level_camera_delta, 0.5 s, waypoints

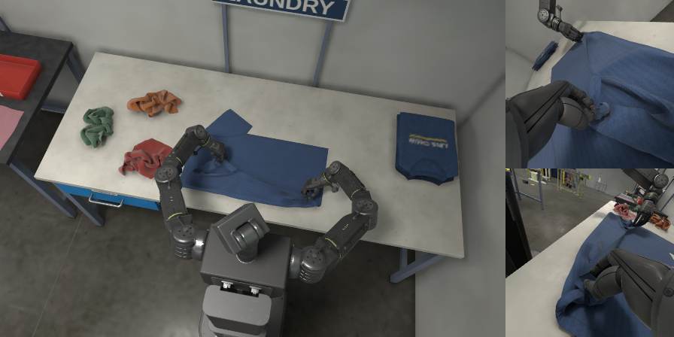R 293 1636 680, -7 91 -40, -98 0 18, 0, tips 13 40 101, 13 53 105, 2 50 105, -11 46 103, -23 47 92. L -128 1627 877, 0 100 0, -98 0 18, 0, tips 15 -40 102, 19 -51 106, 4 -50 106, -11 -43 103, -24 -44 92. Base. Camera 2467, 2 89 45, 100 -2 0

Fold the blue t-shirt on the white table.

R500506501499500500500t505524485i504478491m501490496r500499500l500501500 L500515503500500500500t503473482i498522490m500510495r500500499l500500500 B500500500
